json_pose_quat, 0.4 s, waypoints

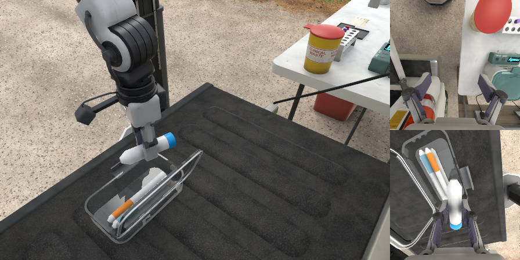R 500 -514 111, 0 1 -100, -95 32 0, 27. L 679 247 231, 0 0 -100, 0 100 0, 96. Camera 844 -769 528, -48 57 -67, 76 64 -1
{"right": {"position": [0.500, -0.514, 0.111], "rotation": [0.004, -0.582, 0.813, 0.001], "gripper": 0.027}, "left": {"position": [0.679, 0.247, 0.231], "rotation": [0.001, 0.000, -1.000, 0.000], "gripper": 0.096}}

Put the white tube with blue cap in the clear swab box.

{"right": {"position": [0.501, -0.565, 0.099], "rotation": [0.002, -0.702, 0.712, -0.001], "gripper": 0.021}, "left": {"position": [0.679, 0.247, 0.232], "rotation": [0.000, 0.000, -1.000, 0.000]}}
